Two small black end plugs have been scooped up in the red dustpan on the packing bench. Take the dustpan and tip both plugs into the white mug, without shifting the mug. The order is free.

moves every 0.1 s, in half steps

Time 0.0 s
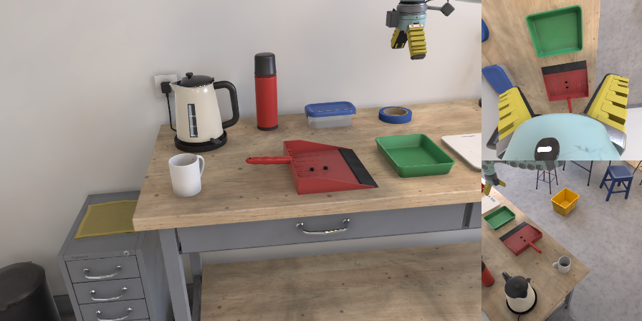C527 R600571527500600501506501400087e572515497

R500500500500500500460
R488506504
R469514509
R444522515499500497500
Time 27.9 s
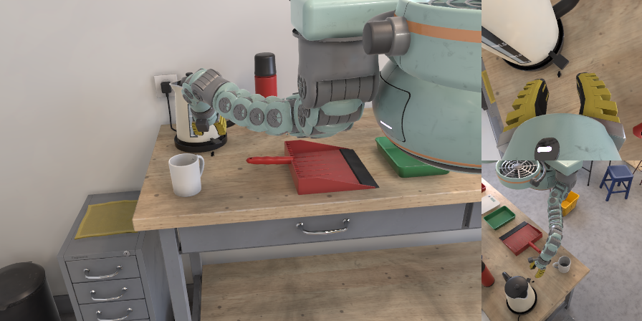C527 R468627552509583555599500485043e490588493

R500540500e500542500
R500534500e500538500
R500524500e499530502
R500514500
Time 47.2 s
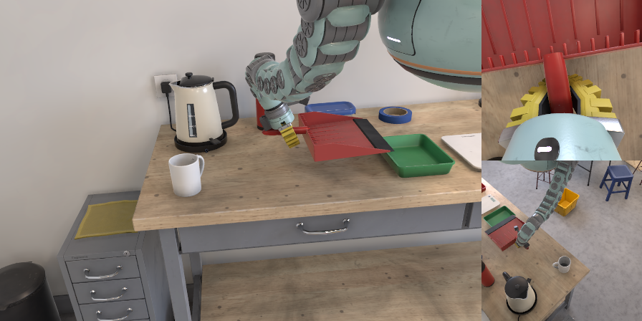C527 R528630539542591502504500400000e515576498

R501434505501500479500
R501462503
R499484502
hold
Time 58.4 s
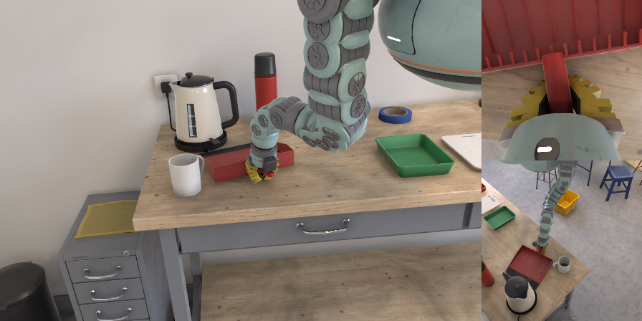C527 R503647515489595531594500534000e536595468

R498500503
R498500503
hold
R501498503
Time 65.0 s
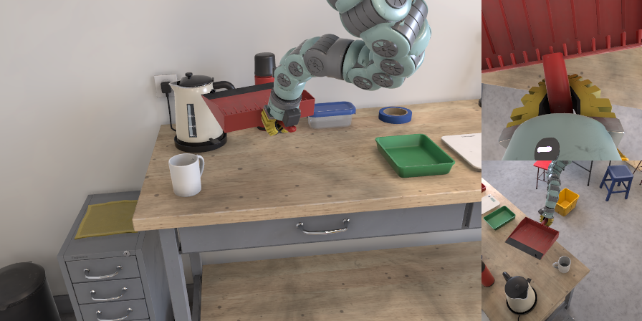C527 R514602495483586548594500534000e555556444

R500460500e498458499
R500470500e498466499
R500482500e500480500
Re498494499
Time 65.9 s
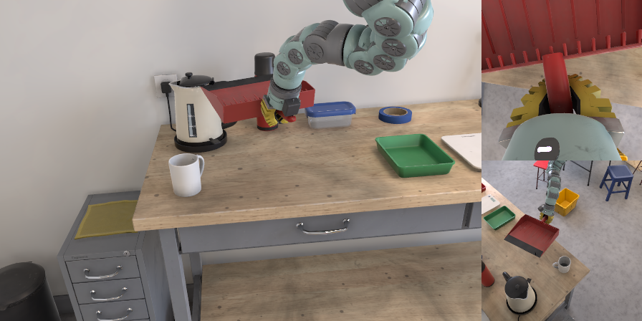C527 R514598494483586548594500533000e554549443

R469510463502508501500
R459506455502510501500
R453502446502514501500
R449502441504514500500
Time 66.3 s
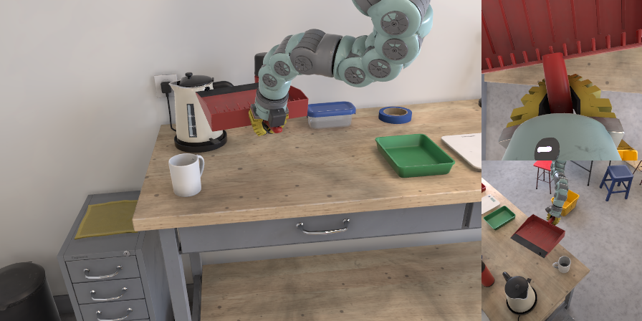C527 R506600485487586549597500525000e548553439

R445500437504516500500
R440500434502516501500e440512471
R437500434502518501500
R440502434503516499500
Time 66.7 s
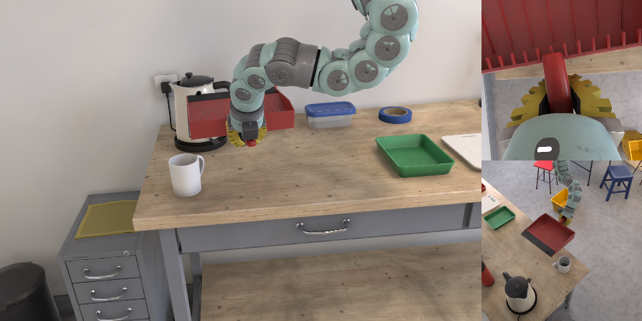C527 R494600471494586551599500511000e536556433

R440500434503516499500
R438498432502518501500
R435498433502518501500
R437500434502518501500
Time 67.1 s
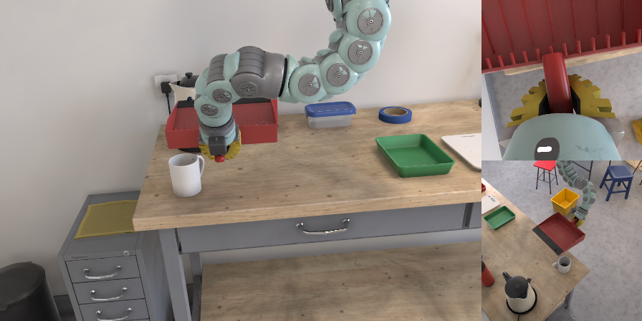C527 R480601457501585552600500498000e521556425

R439500438502516501500
R440498441502516501500
R446498447500516500500
R452498452500514500500
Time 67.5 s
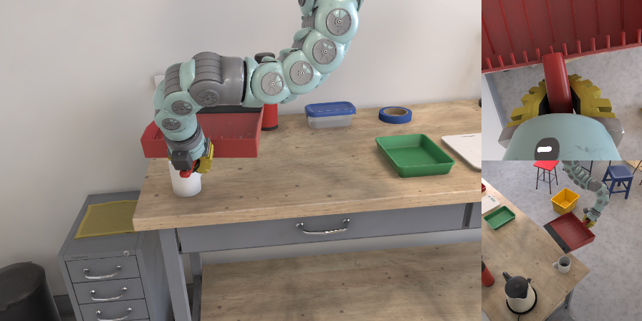C527 R468601444507585552599501485000e505553417

R463498464503510499500
R473498472503508499500
R483498485
hold
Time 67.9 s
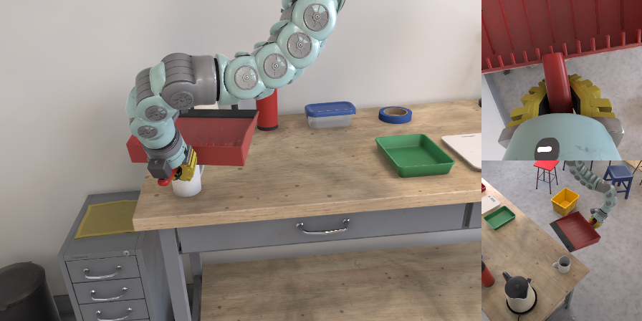C527 R462601438511585552598500479000e496549413

hold
R500498500
R500500500
R500516500500502500500
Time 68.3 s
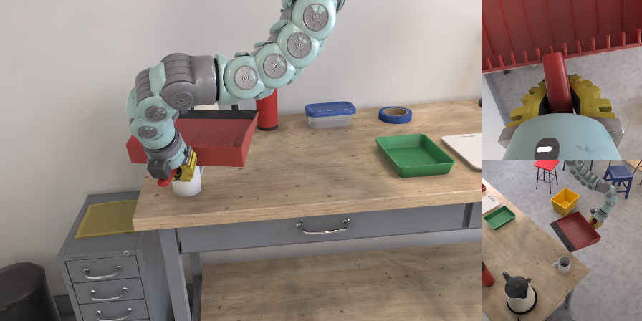C527 R462602438511585551598500479000e496549413

R500536500496502500500
R500552500489500503500
R501560498484500504500
R503548499475500506500
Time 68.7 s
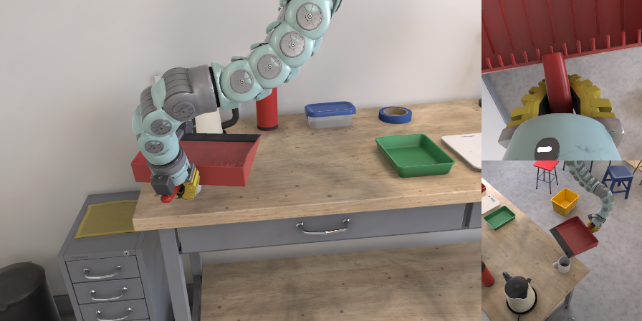C527 R462613438510590542598500478000e495552417

R501526503470500508500
R501502505473500507500
R500482507479502504500
R501468505483500501500
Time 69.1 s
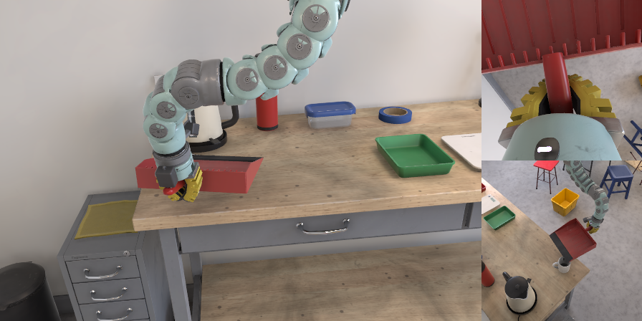C527 R462613439505597523598500478000e499553422

R498460508485500502500
R501458510485500502500
R502460513482500503500e502488513
R501458514482500503500
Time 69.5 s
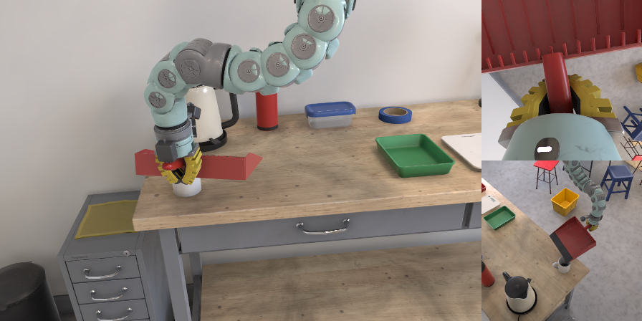C527 R463604441502600509598500478000e501551425

R501458514482500503500
R501458517485500502500
R502460520485500502500
R500462519485500502500e488482516
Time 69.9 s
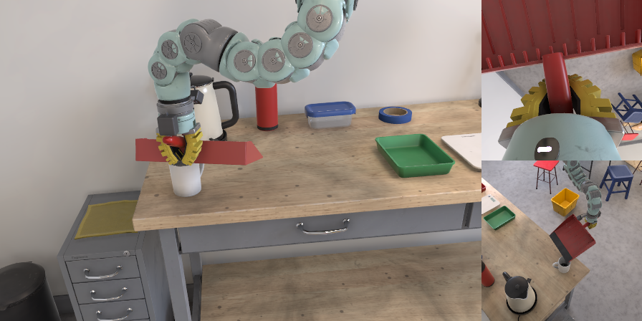C527 R463596445500600495598499478000e500548430

R500466519485500502500e476472497
R500464519485500502500e464458486
R503462523485500502500e460450492
R502462524485500502500e463446503
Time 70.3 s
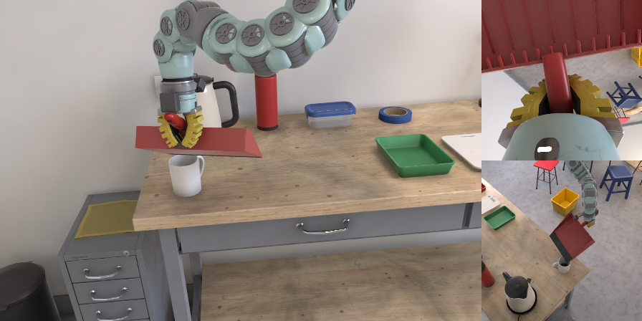C527 R464588449497598482598499478000e494540429

R503468523485500502500e467450515
R501476517489500503500e479464515
Re490484508
hold
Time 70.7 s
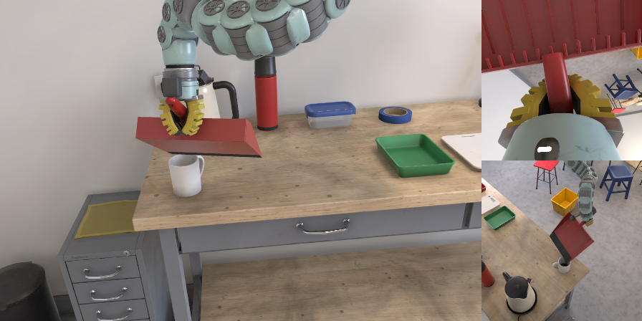C527 R464585452495597475598499478000e490533432

hold
R502500501503500499500
R504502505510502499500
R509504512516506496500e504500481
R520510526520514493500e503496483
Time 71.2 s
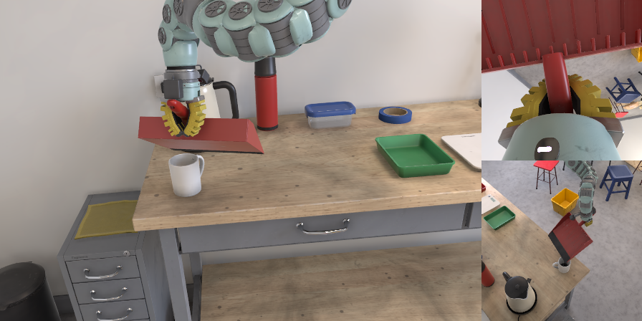C527 R465585453496598481597499476000e491533430

R532514545523520493500
R544518559523526493500
R549520566520530493500
R552522573519534492500
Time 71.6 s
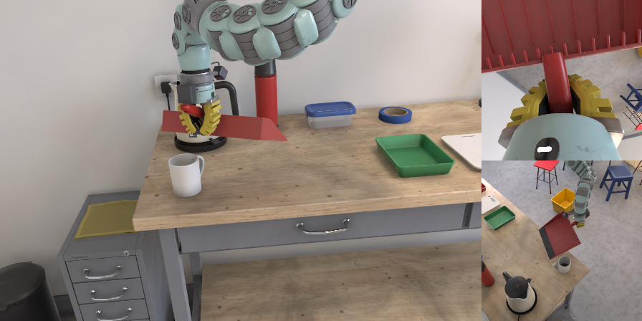C527 R474589464499600495591499459000e493536431

R552520573516534493500
R554520574514534492500
R554518574514536492500e511518544
R554518577514536492500e511516548
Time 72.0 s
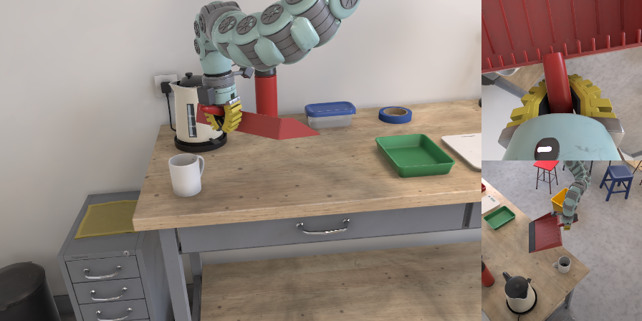C527 R485594480505600504578499437000e497540439

R553516578512536491500e512514554
R554516577511536490500e512514561
R554516577510536492500
R555516575508534491500
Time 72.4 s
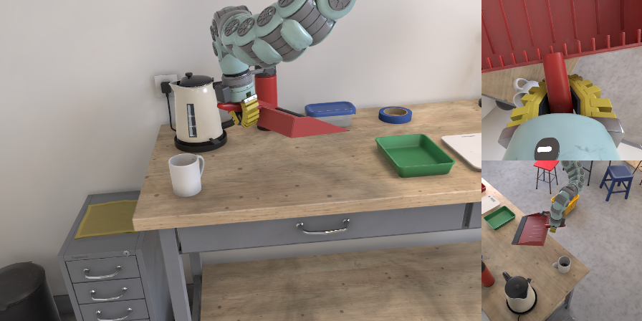C527 R497598496512599508559499419000e500543452

R555514580509536489500
R552512580508536491500
R553512578506536490500
R553510578506536490500
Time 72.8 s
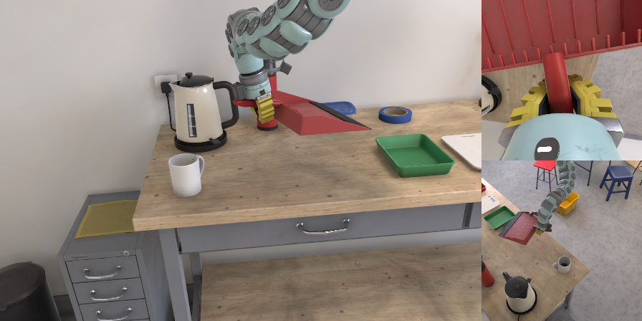C527 R509602513521598508535500406000e506544469

R551510575506534490500
R546508567503530490500
R539506559502526492500
R531502546502522492500
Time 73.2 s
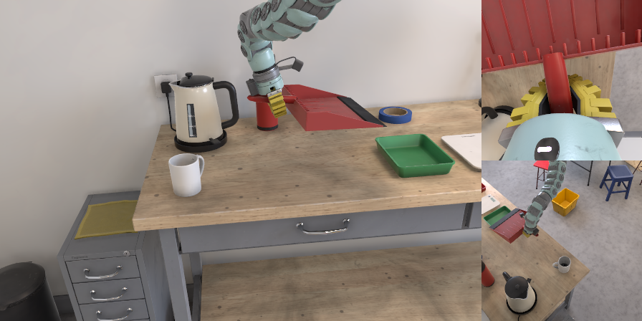C527 R519604527528596504513500401000e515540488

R522498534502516492500
R510494518
R503496507501502498500
hold
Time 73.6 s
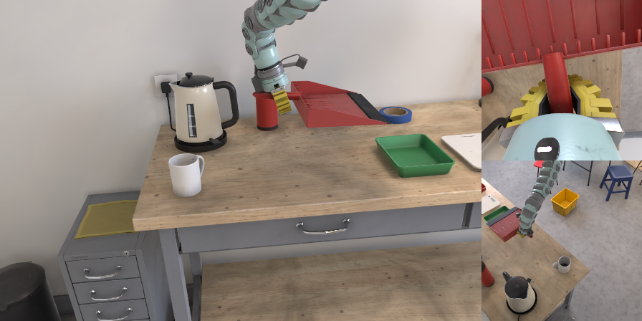C527 R522604532530595503506501400000e517535496

R501500498499500497500
hold
hold
R500498500499500497500
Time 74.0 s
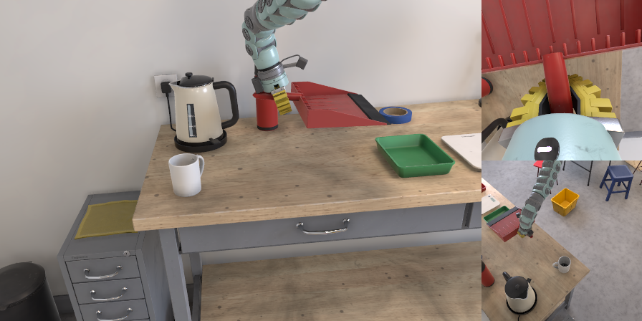C527 R522604531530595502506501400000e517535496

R500504500e496506500
R500514500e497520498
R501528498e497532498
R500540500e498536503
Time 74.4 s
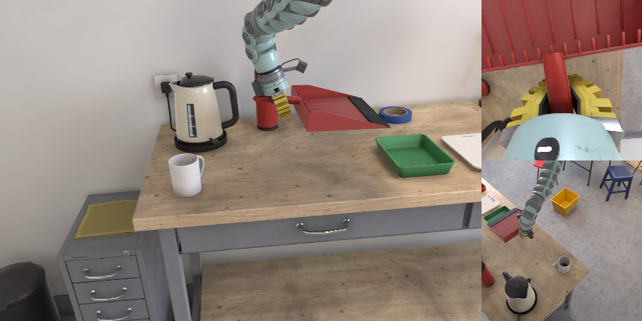C527 R522608531530595502506500400000e517538496

R499548502e498538508
R500554500e498538511
R498546503e497542505
R499544502e497544501
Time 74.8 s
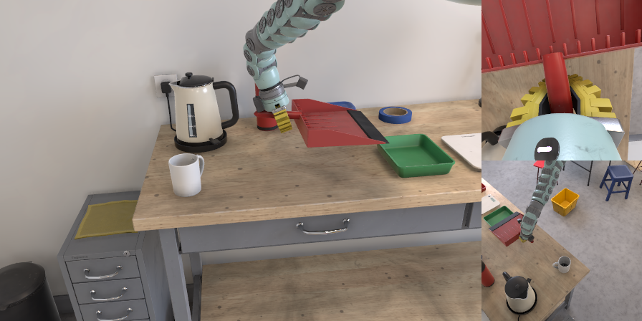C527 R522618532531595502505500400000e517547498

R498544499e497546498
R500544500e497548498
R500546500e497546501
R500544500e498548499
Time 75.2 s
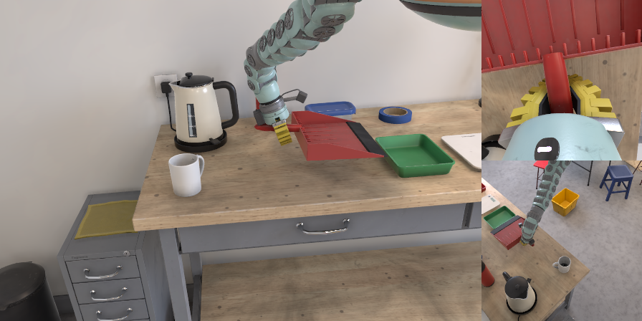C527 R522628531530595502506500400000e517557497

R500544500e498548499
R498546499e497546501
R500544500e498546499
R501542503e497548498
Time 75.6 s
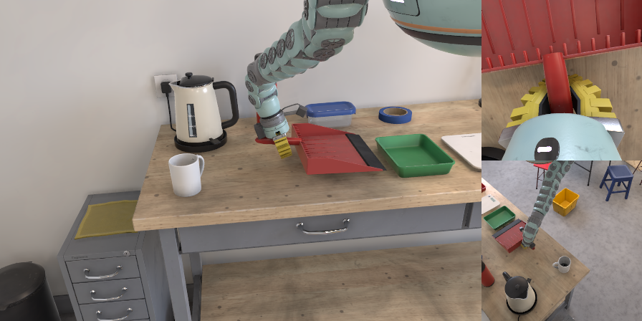C527 R522638531531595502506500400000e517566497

R500544500499500497500e498550496
R499536502e496552491
R499526502e497544489
R499512502e497520493
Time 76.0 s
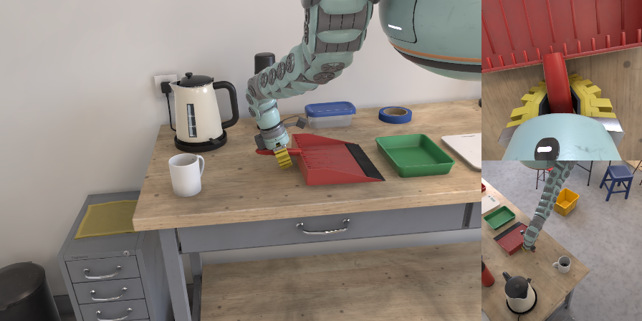C527 R522646531531595502506500400000e517577496

hold
hold
hold
R501500498500500500500
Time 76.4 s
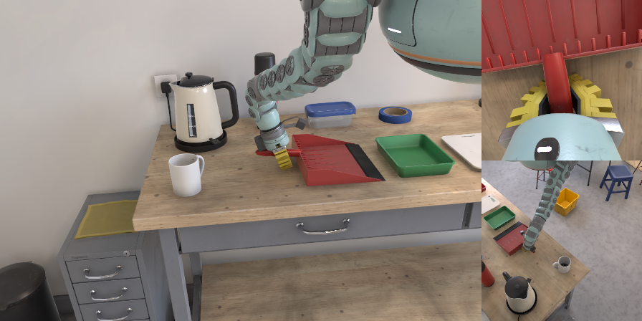C527 R522646531531595502506500400000e517577496

R500500500500500500536
R500502500
hold
R500500500499500502500
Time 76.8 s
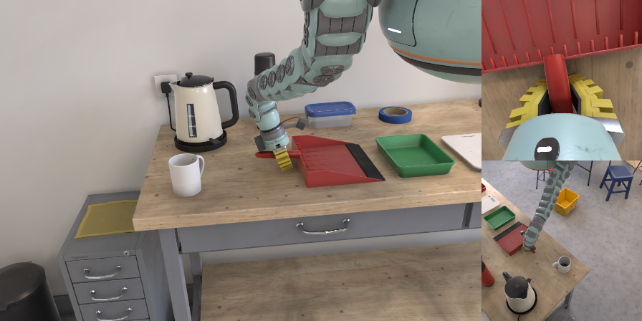C527 R522647531531595502506500400014e517577496

hold
hold
hold
hold
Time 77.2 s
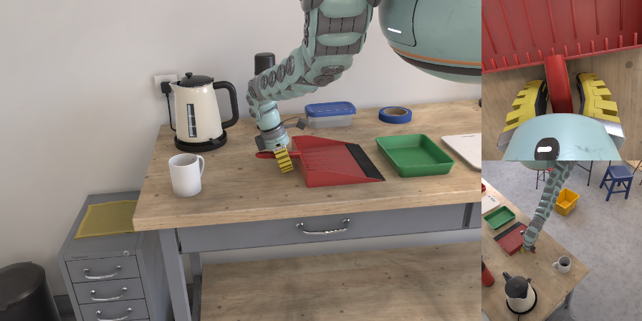C527 R522647531531595502506500400043e517577496

R500500500500500500540
R500488500500500500540
R500466500500500500540
R496442502501500498540
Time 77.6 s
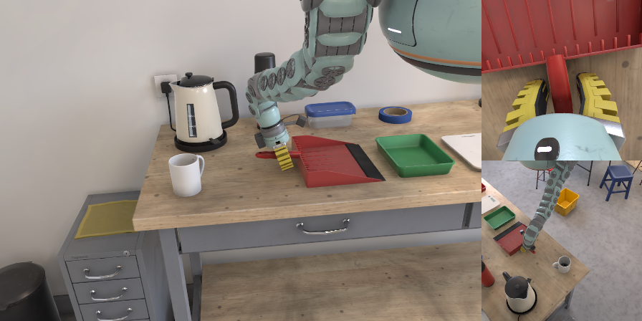C527 R522643531531595502506500400046e516578494

R493424500501500498540
R487418499500500500532
R485422498
R483430501
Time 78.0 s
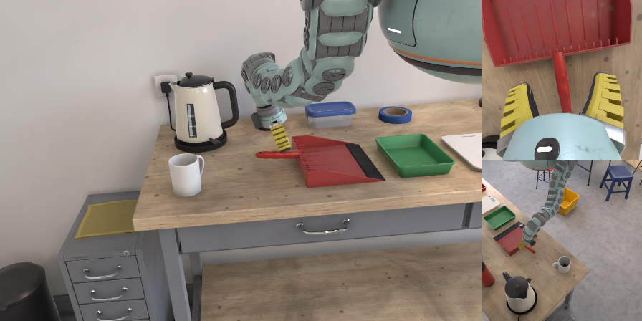C527 R520627531530595502506500400079e512575490

R480444502
R486466501
R495484501
R500496500
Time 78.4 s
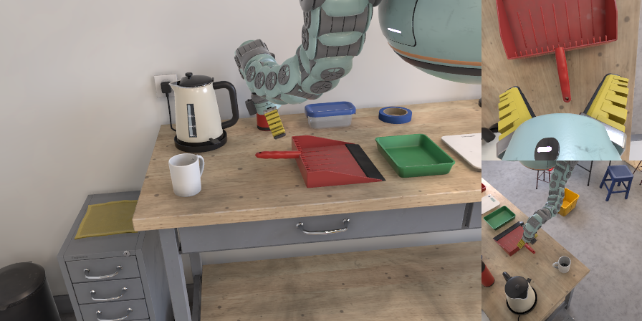C527 R517619531531595502506500400087e509571490

hold
hold
hold
hold
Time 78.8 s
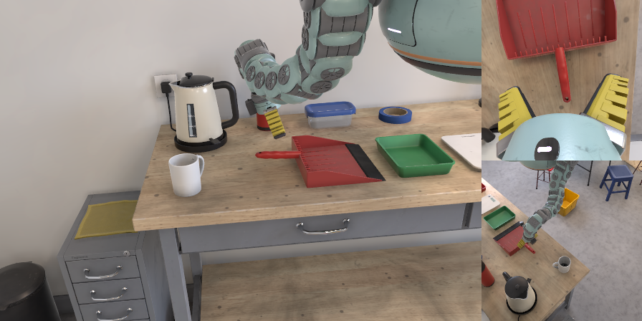C527 R517619531531595502506500400087e509571490

hold
hold
hold
hold
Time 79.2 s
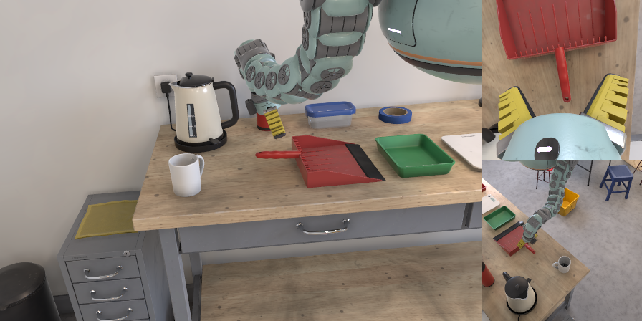C527 R517619531531595502506500400087e509571490

done
